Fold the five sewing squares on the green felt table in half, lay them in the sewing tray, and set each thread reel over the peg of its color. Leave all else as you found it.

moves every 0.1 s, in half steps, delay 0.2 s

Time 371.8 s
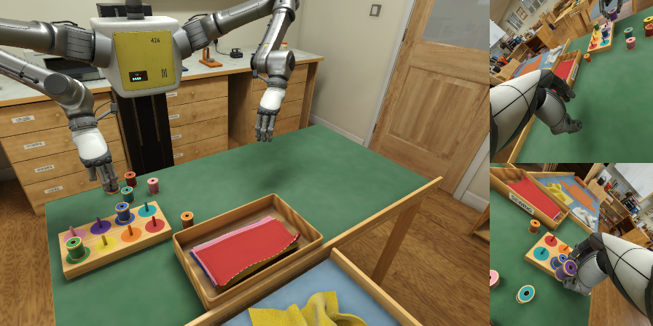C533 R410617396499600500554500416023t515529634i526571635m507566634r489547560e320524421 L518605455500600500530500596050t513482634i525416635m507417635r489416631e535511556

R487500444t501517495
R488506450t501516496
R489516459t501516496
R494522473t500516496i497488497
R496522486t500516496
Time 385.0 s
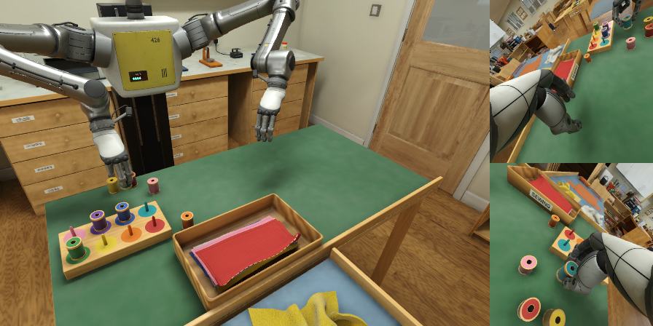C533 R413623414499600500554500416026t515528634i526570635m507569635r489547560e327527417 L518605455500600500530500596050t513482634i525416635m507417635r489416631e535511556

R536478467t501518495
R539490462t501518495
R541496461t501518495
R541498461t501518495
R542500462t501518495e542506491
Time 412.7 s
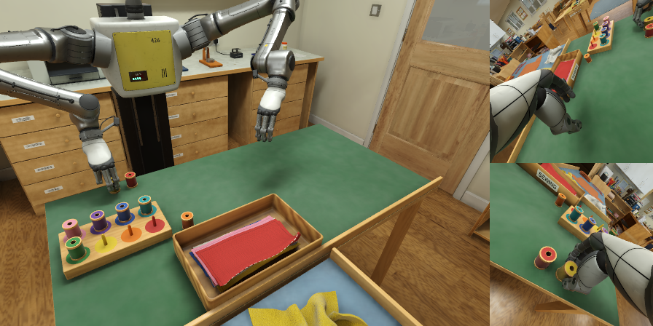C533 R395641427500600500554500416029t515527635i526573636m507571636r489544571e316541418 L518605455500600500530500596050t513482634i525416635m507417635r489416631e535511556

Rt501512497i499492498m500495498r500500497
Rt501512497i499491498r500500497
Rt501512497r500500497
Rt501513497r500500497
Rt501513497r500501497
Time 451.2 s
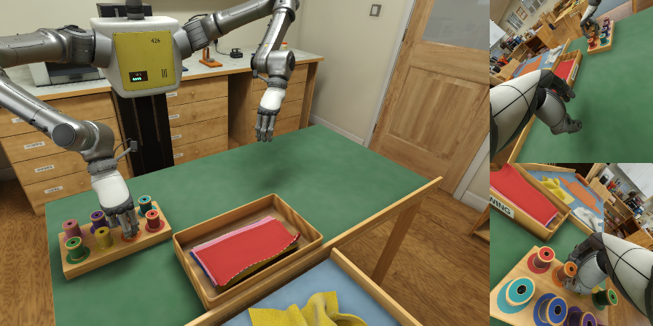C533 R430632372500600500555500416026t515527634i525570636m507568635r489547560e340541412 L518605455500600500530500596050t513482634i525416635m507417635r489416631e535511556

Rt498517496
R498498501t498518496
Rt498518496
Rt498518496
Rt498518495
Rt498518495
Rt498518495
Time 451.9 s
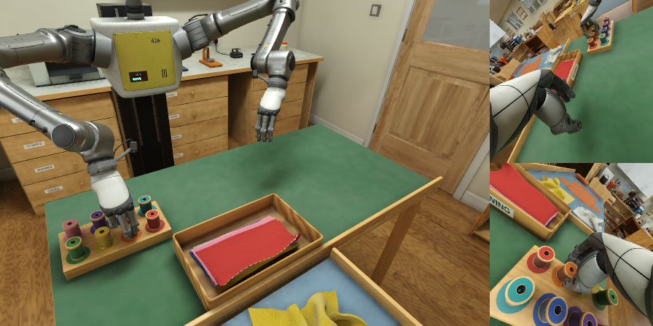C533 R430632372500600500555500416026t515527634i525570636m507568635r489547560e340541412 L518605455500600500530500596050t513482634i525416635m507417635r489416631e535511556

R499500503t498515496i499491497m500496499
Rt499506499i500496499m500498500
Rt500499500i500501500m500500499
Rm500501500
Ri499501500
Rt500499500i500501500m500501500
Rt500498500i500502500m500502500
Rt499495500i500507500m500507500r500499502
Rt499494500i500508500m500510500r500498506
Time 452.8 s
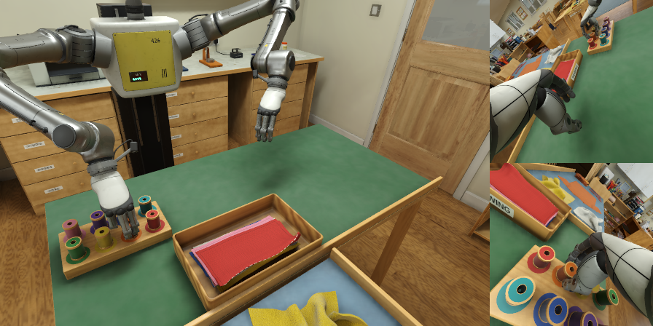C533 R430632372500600500555500416030t514525634i525572636m507570635r489547560e340541412 L518605455500600500530500596050t513482634i525416635m507417635r489416631e535511556

Rt499497500r500497507
Rr500498507
Rt500501500r500499505
hold
Rr500500502
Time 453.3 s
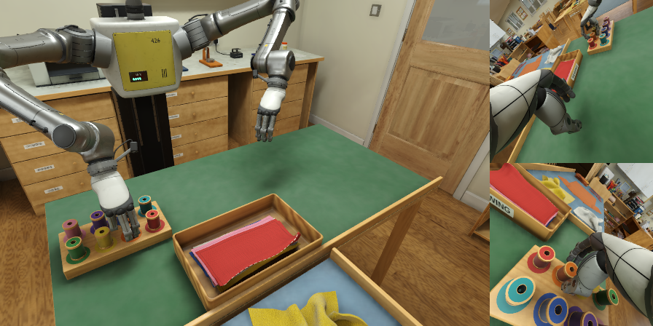C533 R430632372500600500555500416044t514520634i526580636m507580635r489544569e340541412 L518605455500600500530500596050t513482634i525416635m507417635r489416631e535511556

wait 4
R499488503
R498478504
R496466505
R493456507
R485450517
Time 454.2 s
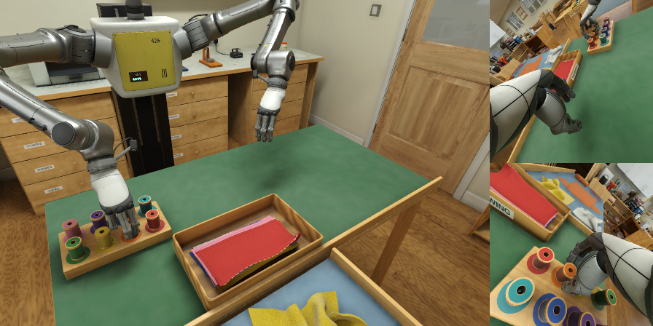C533 R430630372500600500555500416044t514521634i526580636m507580635r489544571e339540412 L518605455500600500530500596050t513482634i525416635m507417635r489416631e535511556

R476450526
R467458534
R462466540
R458474542
R458476542
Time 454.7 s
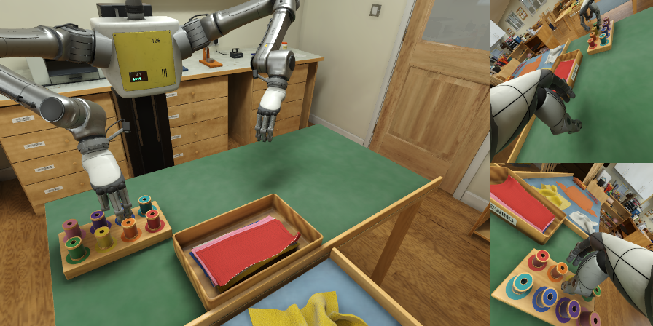C533 R425619377500600499555499416044t514521634i526580636m507580635r489544571e332533415 L518605455500600500530500596050t513482634i525416635m507417635r489416631e535511556

R458478545
R458478545
R457478543
R458478545e463482520
R456480546e461482521
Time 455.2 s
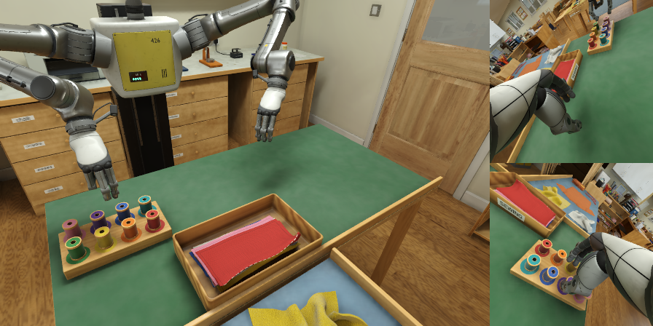C533 R413612389500600499555499416044t514521634i526580636m507580635r489544571e317528420 L518605455500600500530500596050t513482634i525416635m507417635r489416631e535511556

R457478543e458484523
R457478543
R457480543
R462480540
R467482534
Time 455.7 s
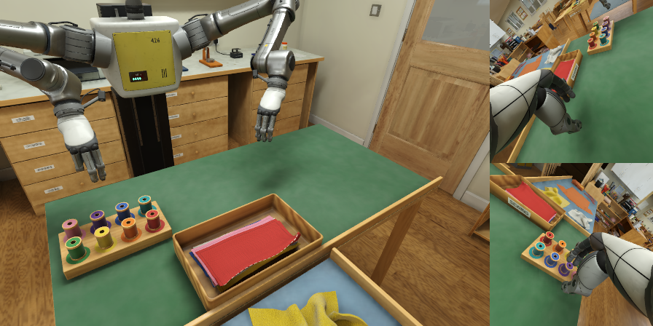C533 R403608399500600499555499416044t514521634i526580636m507580635r489544571e308524426 L518605455500600500530500596050t513482634i525416635m507417635r489416631e535511556

R474486527
R482492519
R491496511
hold
hold
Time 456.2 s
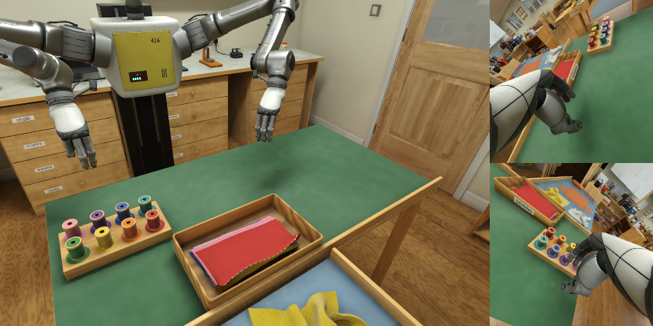C533 R395604407500600499555499416044t514521634i526580636m507580635r489544571e299523432 L518605455500600500530500596050t513482634i525416635m507417635r489416631e535511556

hold
hold
hold
hold
hold
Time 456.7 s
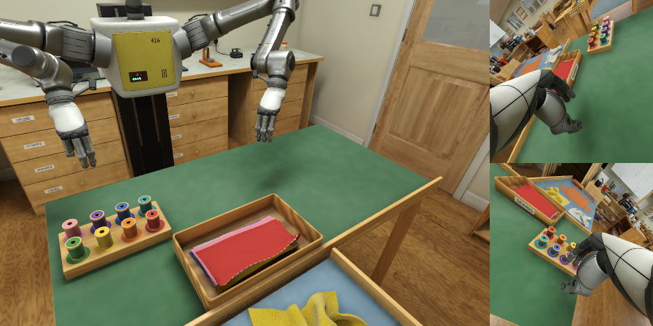C533 R395604407500600500555500416044t514521634i526580636m507580635r489544571e299523432 L518605455500600500530500596050t513482634i525416635m507417635r489416631e535511556

hold
hold
hold
hold
hold
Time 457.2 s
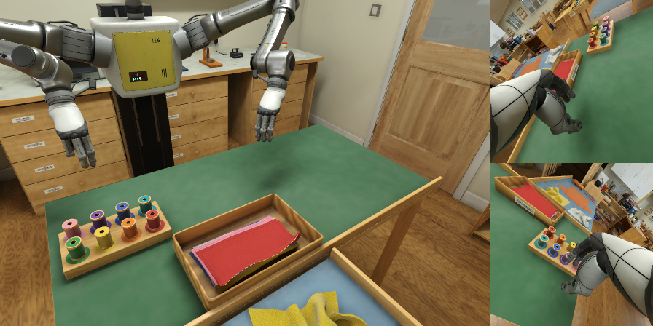C533 R395604407500600500555500416044t514521634i526580636m507580635r489544571e299523432 L518605455500600500530500596050t513482634i525416635m507417635r489416631e535511556

done
